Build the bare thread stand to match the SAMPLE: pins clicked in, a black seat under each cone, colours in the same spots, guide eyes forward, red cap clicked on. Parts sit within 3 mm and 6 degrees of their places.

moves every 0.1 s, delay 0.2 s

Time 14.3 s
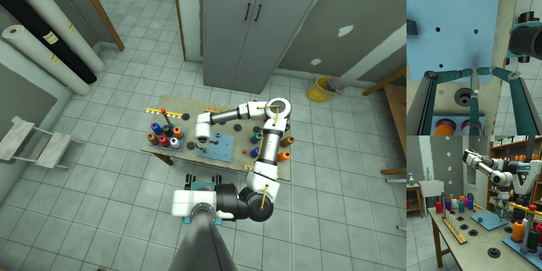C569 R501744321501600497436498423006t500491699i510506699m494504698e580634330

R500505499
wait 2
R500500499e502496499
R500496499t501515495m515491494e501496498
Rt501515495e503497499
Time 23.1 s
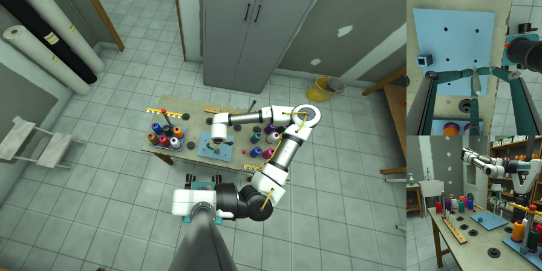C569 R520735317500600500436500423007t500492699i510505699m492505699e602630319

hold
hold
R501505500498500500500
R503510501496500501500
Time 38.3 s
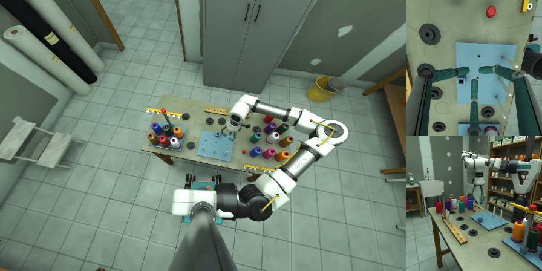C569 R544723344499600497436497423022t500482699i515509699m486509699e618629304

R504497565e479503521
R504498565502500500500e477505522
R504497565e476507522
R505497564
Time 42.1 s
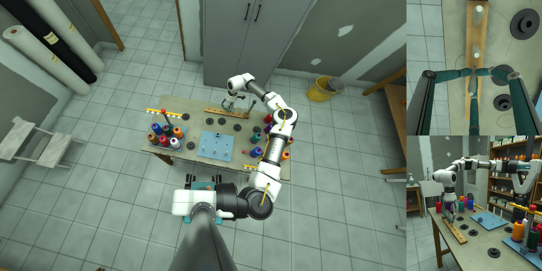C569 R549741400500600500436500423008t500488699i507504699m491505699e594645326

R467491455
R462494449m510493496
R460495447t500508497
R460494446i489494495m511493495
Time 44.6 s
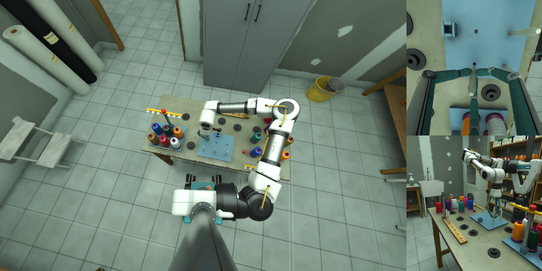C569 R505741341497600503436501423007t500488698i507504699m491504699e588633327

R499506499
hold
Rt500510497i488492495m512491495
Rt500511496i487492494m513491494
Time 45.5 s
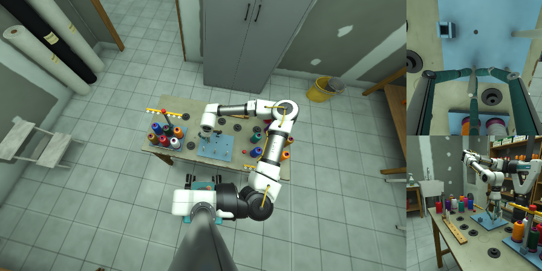C569 R505744341497600504436501423007t500489698i507504698m491504698e587634328

R499511499t500514495i483489492
R500510499500500500500
hold
hold
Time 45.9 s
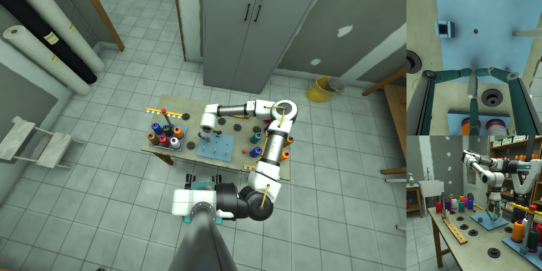C569 R505746341497600504436501423006t500489698i506504698m492504698e587636329

R500501499e500498500
R500497499
R499496499
R499497499
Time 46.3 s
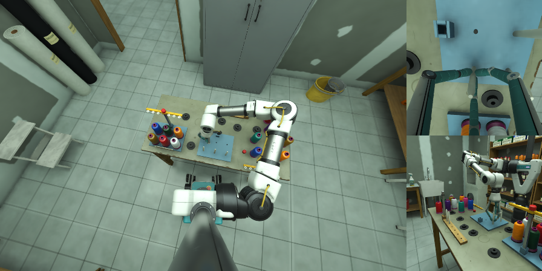C569 R505746341497600504436501423006t500489698i506504698m491504698e587635328

hold
hold
R499499499t500507497i492494496m509493496
R499500499t500501500i499500500m500500501
Rt500499500i501500500m499500500
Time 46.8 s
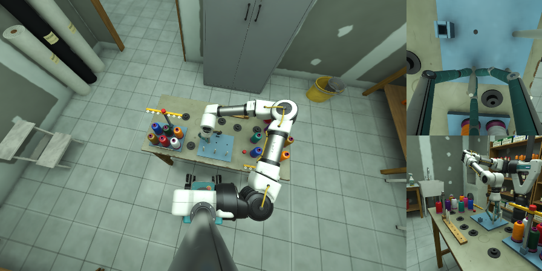C569 R505745340497600504436501423009t500488698i507505699m491505699e587634328

R499498500t500499500i501501500m499501500
R499492500t500498499i501501499m498501499
R499483499t500498500i502501500m498501500
R499470499t500498500m498501500
R499459499t500500501i502501500m498501500
R500455499t500499500i504502500m498502500
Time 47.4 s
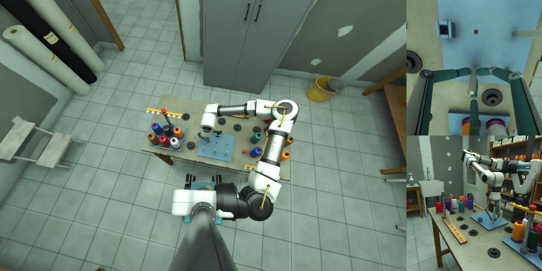C569 R506742340497600504436501423013t500485698i509506699m488506699e588632327

R501457501t500499501i504502501m498502501
R508466508499499500500t500498501i504502501
R517476518499497499500
R529486531499496499500m499500500e523501488
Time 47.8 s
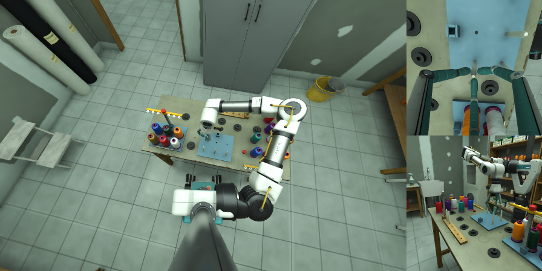C569 R506728341497600504436501423019t500484699i513508699m486508699e591626324

R538492540499495499500e524506488
R543496546499494499500e524507488
R545497548499494499500e523510489
R546497549499494498500
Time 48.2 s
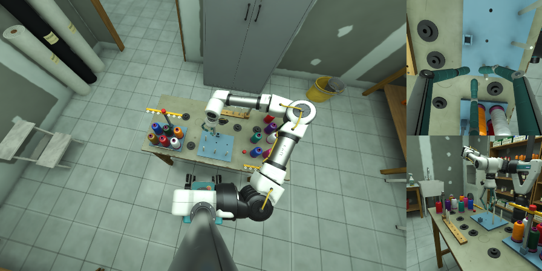C569 R516723352498600502440500420022t500483699i515509700m485509700e599627320

R546497549499494498500
R546498548500493499500
R546498548500493499500
R546497548500494499500
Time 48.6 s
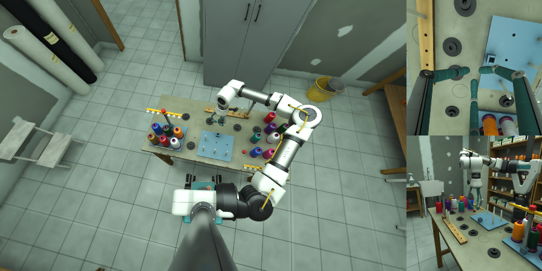C569 R532723368499600500446499416022t500483699i515509700m485509700e604630317

R545497548500494499500
R543497546501494499500
R539498542501494499500
R533500534501495499500
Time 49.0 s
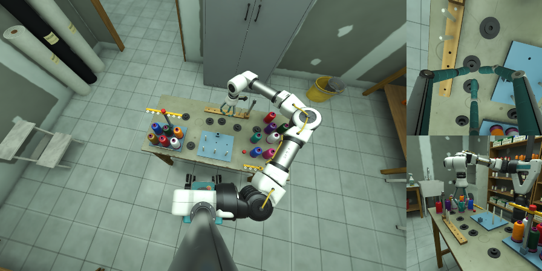C569 R548722385499600499453499412022t500483699i515509700m485509700e604634318

R526503527
R517505518501498500500
R510507510
hold
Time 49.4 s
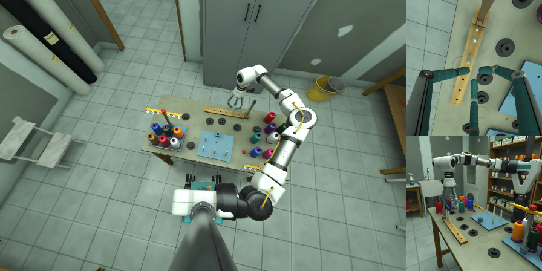C569 R559723396499600499458499409022t500483699i515509700m485509700e603637319

hold
hold
hold
R499506499
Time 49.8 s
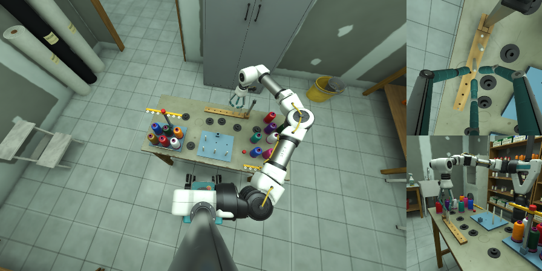C569 R561725398499600500458499409022t500483699i515509700m485509700e602638320

R499515499
R499528499500500499500e497511503
R499537499
R499539498
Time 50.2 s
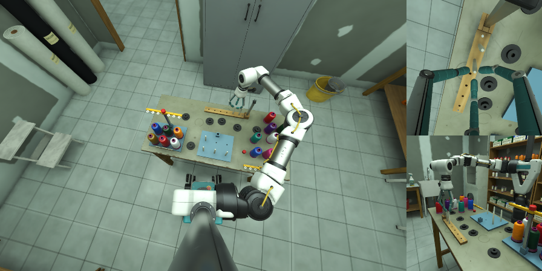C569 R561729398499600500458499409022t500483699i515509700m485509700e602640320

R499536498501500499500
R499527498
R498518499t500503500i498498500m503499500
R499509499t500505500i496497500m505497500
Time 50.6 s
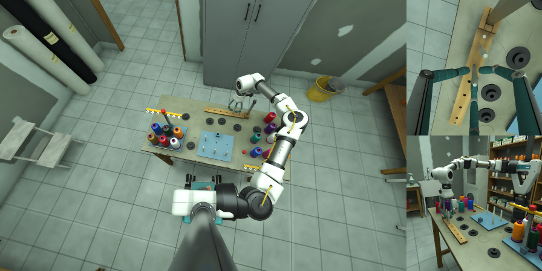C569 R561742398500600500458500409022t500483699i515509700m485509700e601645321

R499504499t500505500i496497500
Rt500505500i495498500m505497500
Rt500505500i495498500m505497500
Rt500505500i495498500m505497500
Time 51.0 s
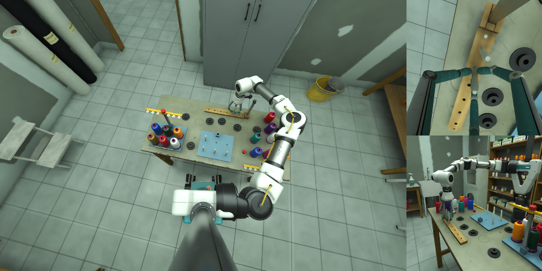C569 R561745398500600500458501409011t500489700i511506700m490506700e601646322

Rt500503499i495497498m505497498
Rt500507497i489493495m511494495
Rt500512495i484490492m516491492
R499495499t500512495
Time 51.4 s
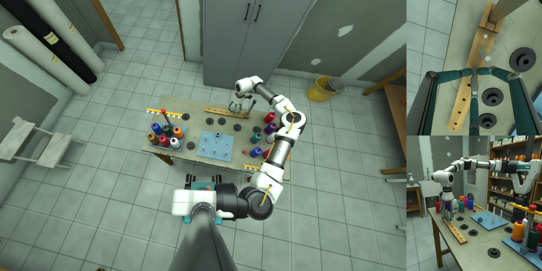C569 R561745398500600500458501409008t500490700i509505700m491505700e601646322

R499488499
R497477496i485492493
R495467492
R489465482
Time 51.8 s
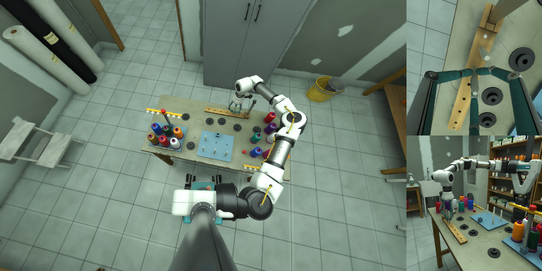C569 R561742398500600500458501409007t500491699i509505699m492505700e601645321

R482473469
R474483456
R468490447
R465494442e512487488
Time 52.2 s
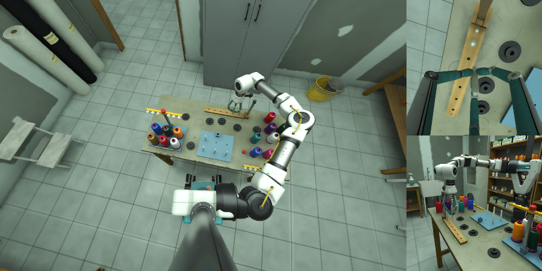C569 R556733390501600501458501409007t500491699i509505699m492505700e606639317

R464495440
R464496439
R464496439
R464496439
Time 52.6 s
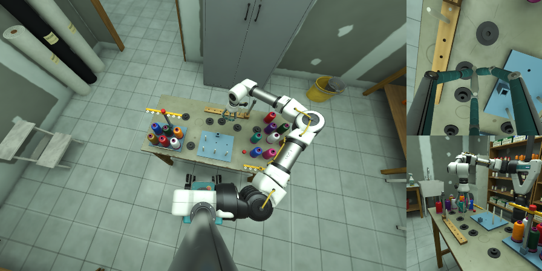C569 R544731370501600501458502409007t500491699i509505699m492505700e609634314

R464496439
R465497442e495492502
R467498445e493493504
R473504454e490494506
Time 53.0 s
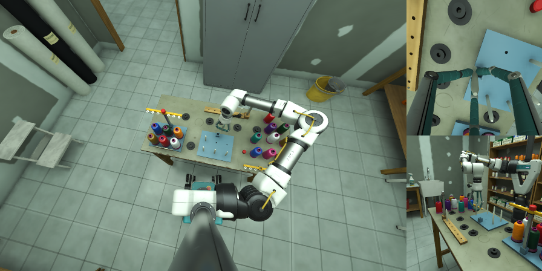C569 R532730350501600501458501409007t500491699i509505699m492505700e608631314

R480513466e492502507
R487518479
R493517488
R497512495
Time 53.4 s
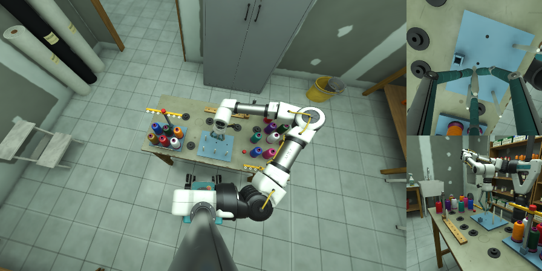C569 R525734338501600501458501409007t500491699i509505699m492505700e605630317

hold
hold
hold
R499499499
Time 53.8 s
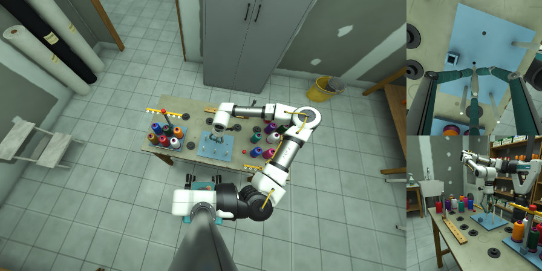C569 R524737336501600500458501409007t500491699i509505699m492505700e604632318

hold
R499500499
R501504500499500501500
R502509500499500502500
R503513501498500502500
R503514500499500502500
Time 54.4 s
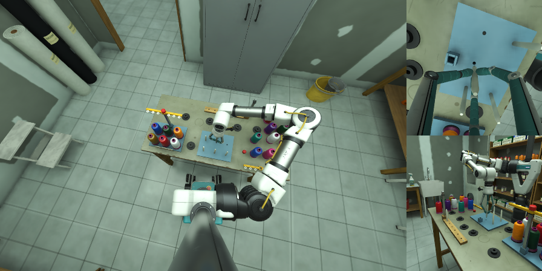C569 R525738336499600500458499409007t500491699i509505699m492505700e605633317

R501512500
R500510499
hold
R499502499
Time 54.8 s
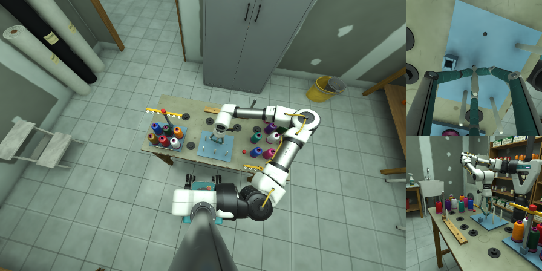C569 R525743337498600499458498409007t500491699i509505699m492505699e606636317

R499501499
Rt500510497m515490493
hold
hold
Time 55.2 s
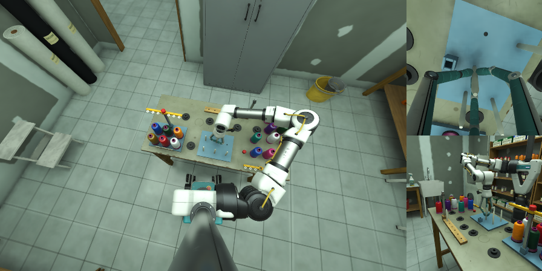C569 R525743337497600499458498409007t500491699i509505699m492505699e606637317

R499504499t500514495i481490492m519489491
R499507499t500515494i480489491m520488490
R499510498
R499510498m520488490
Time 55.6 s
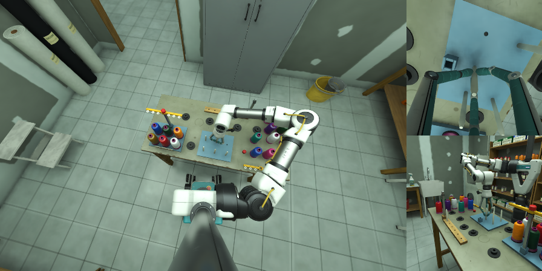C569 R525744337497600499458498409006t500491699i509505699m492505699e606637318

R500509498
hold
R500505499
hold
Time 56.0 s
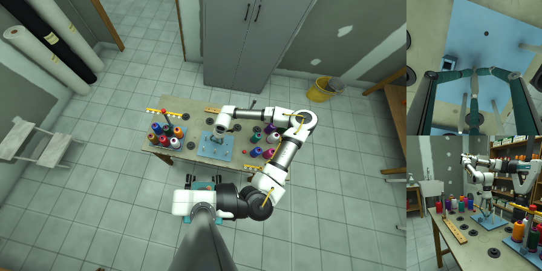C569 R525746337497600499458498409006t500492698i509505699m492505699e606638318

hold
R499500499
R499497499
R499496499
hold
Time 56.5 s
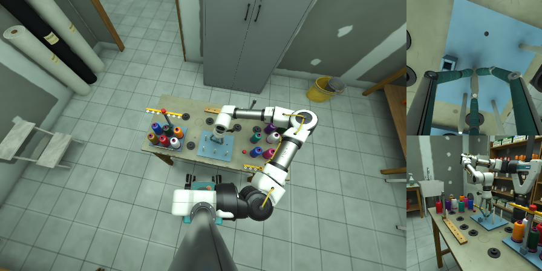C569 R525745337498600499458498409006t500491698i509505699m492505699e606638318

R499497498
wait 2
R499499499t500507498i490494496m511494496
R499500499t500501500i499500500m500500501
Rt500499500i501500500m499500500
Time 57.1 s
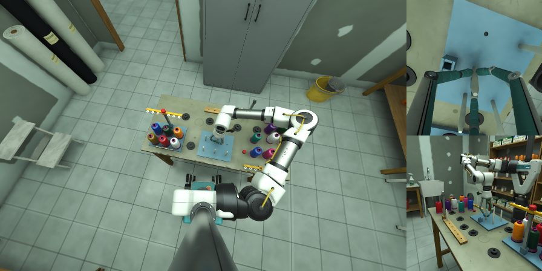C569 R525745336498600499458498409007t500491699i509505699m492505699e606638317

R499498499t500498500i501501500m499501500
R499492499t500498499i501501499m499501499
R499483499t500498499i502501499m498501499
R499470499t500495500i504502500m496502500e507485492
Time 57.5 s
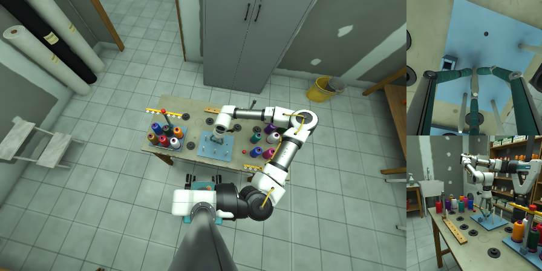C569 R525745337498600499458498409011t500489699i511506699m490506699e606638317

R499460499e507479490
R499456500t500496501m497502501e507478489
R500458501500499500500e507482489
R503466508500495500500e506489491
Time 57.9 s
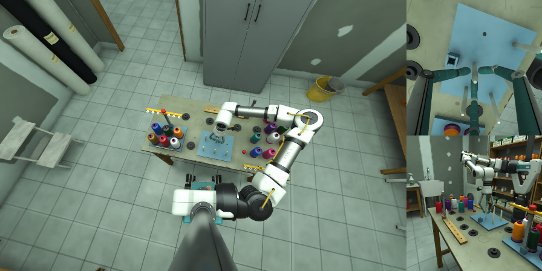C569 R525734337498600499458498409020t500484699i514508699m486508699e607632315

R507473518500490500500e507493492
R512480529500484499500
R516485536500480499500
R519489541501478499500
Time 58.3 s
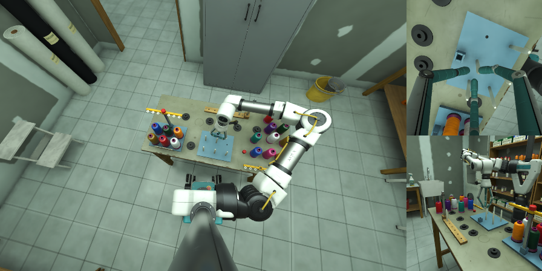C569 R528724342498600499467498405021t500483699i515508699m486509700e609628313

R520491542501477500500
R522491541501477499500
R523491540501477499500
R524491539501477499500
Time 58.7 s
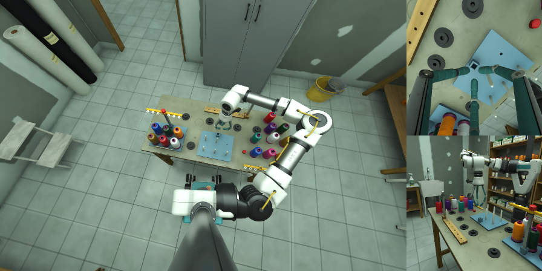C569 R535720356498600499493498400021t500483699i515508699m486509700e610630312

R525491538501476500500
R527491537501476500500e502502499
R529491536501476499500
R531490534501477499500
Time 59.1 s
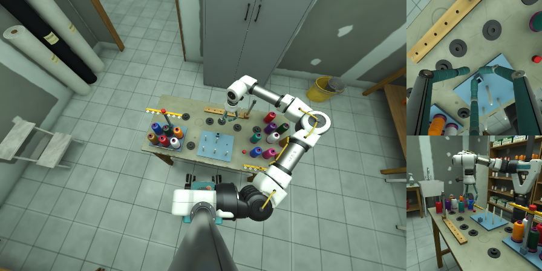C569 R545717371499600498525499403021t500483699i515508699m486509700e610632312

R532491533501477499500
R533491532501477500500
R535491531501476500500
R535492530501476500500
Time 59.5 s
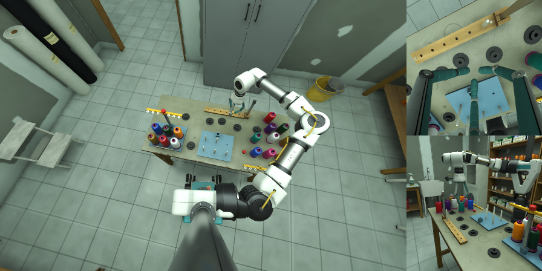C569 R555715382500600499547499412021t500483699i515508699m486509700e610632313

R535495528501477500500
R533504525501479499500
R528514521501482499500
R520523514501487499500
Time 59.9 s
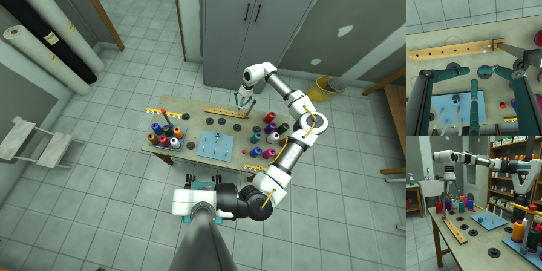C569 R567714392499600499569500427021t500483699i515508699m486509700e610635314

R512527508501492500500
R506524503
R502517501
hold
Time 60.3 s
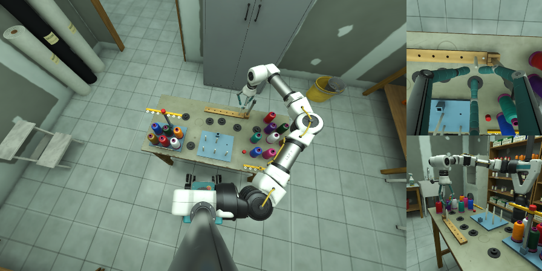C569 R573723396499600499577500436021t500483699i515508699m486509700e609640315

hold
hold
hold
R500505498
R500511497500500499500
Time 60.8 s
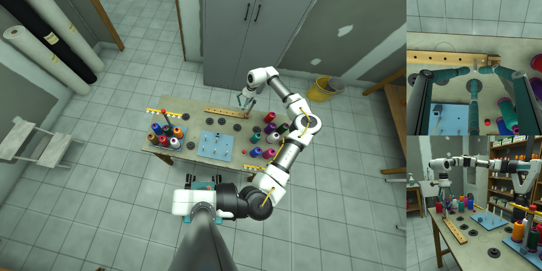C569 R573725396500600500577500437021t500483699i515508699m486509700e610641315

R500521497
R500527498
R499530498
R500527499e498512503
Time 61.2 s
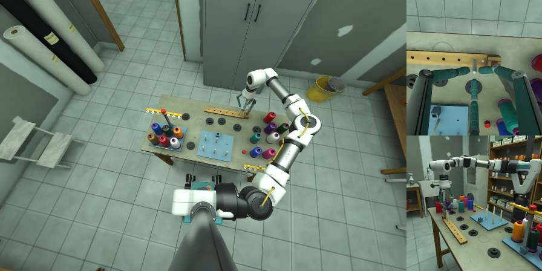C569 R573730396500600499577500437021t500483699i515508699m486509700e610643315

R499520498
R499512499t500502501i498499501m503498500
R499506499t500504501i497498501m505497500
R499503499t500505500i496498500
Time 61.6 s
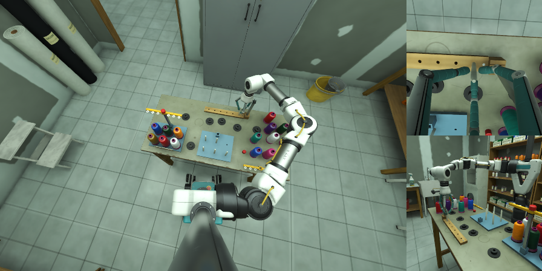C569 R574739395500600499577499437021t500483699i514508699m486508700e609646316

R499501499t500506500i495497500m505497500
Rt500506500i495497500m505497500
Rt500502500i495497500m505497500
Rt500504498i495497498m505497498
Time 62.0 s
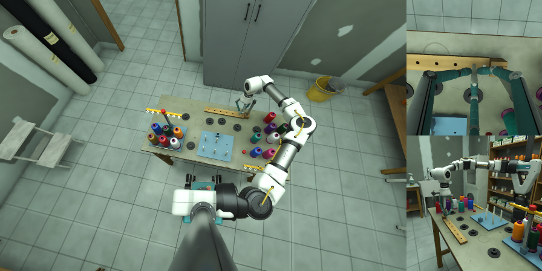C569 R574740395500600500577499437010t500489700i510506700m491505700e609647316

Rt500509496i489494495m511494495
Rt500514494i484491492m516491492
R499495498
R499488498
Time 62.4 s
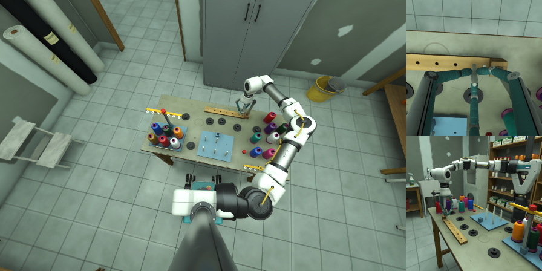C569 R574740395500600499577499437008t500490699i509506700m492505700e609647316

R495482496t500511496i484490493m515490493
R489478491
R478480483
R466485473
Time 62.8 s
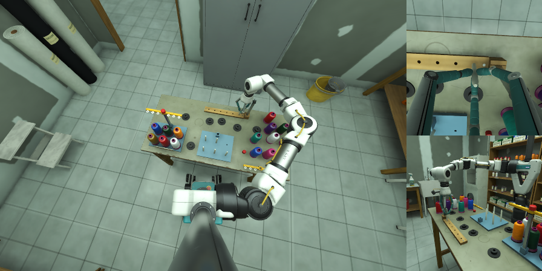C569 R573737395500600500577500436007t500491699i509506700m493505700e610644315

R457491464
R454493456
R456495450
R460495446e508491492
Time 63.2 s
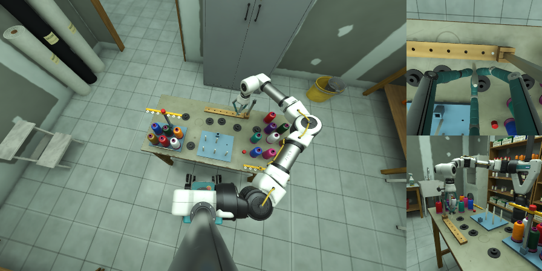C569 R562732386501600500577500437007t500490699i509506700m492505700e611641313

R466495442e509490489
R472495439
R479495436
R485495434
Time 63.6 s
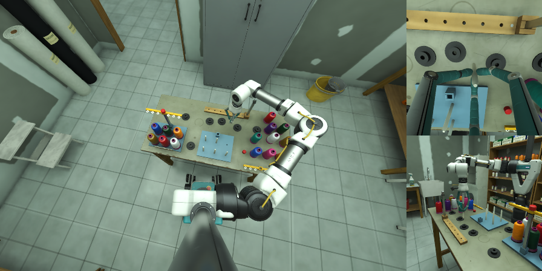C569 R548730365501600500577500436007t500490699i509506700m492505700e614637310

R491495436
R497496440e520498478
R501498447e518498479
R502501456
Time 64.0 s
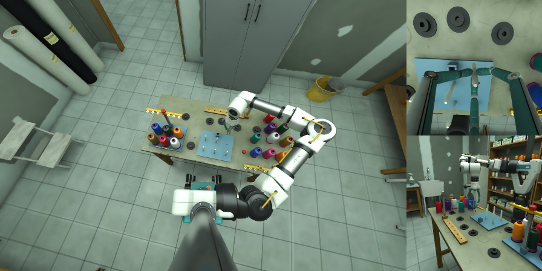C569 R544730346500600501577500436007t500490699i509506700m492505700e620636304

R501504468i485489492
R501506480
R500506489
hold
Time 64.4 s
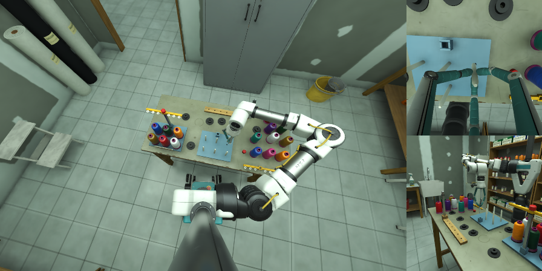C569 R545731333500600500577500437007t500490699i509505699m493505700e624637300

hold
hold
hold
R499504502499500500500
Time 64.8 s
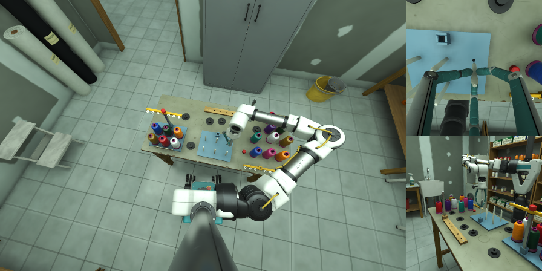C569 R545732331500600500577499436007t500490699i509505699m493505700e624637300

R499510504498500500500
R499514504i485490493m516491492
R499515503498500499500
R499513502
R499510501
